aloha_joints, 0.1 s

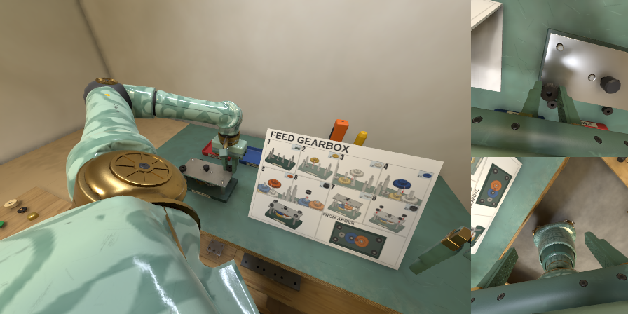R joints 123 18 -96 107 -101 102 -126, 411 -26 249, 0 0 -100, 0 -100 0, 110. L joints 70 101 -74 118 115 -90 83, 333 499 96, 0 0 -100, -64 77 0, 25. Torso joints 278. Base. Head 62 39. Camera 131 76 525, 37 69 -63, 88 -47 0
[1.222, 1.763, -1.300, 2.051, 2.001, -1.565, 1.456, 0.23, 2.146, 0.319, -1.684, 1.862, -1.756, 1.786, -2.193, 1.00, 0.278, 0.000, 0.000, 0.000, 1.082, 0.677]

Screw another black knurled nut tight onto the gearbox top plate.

[1.289, 1.765, -1.348, 2.054, 2.007, -1.587, 0.941, 0.00, 2.151, 0.319, -1.681, 1.863, -1.754, 1.790, -2.194, 1.00, 0.276, 0.000, 0.000, 0.000, 1.081, 0.677]
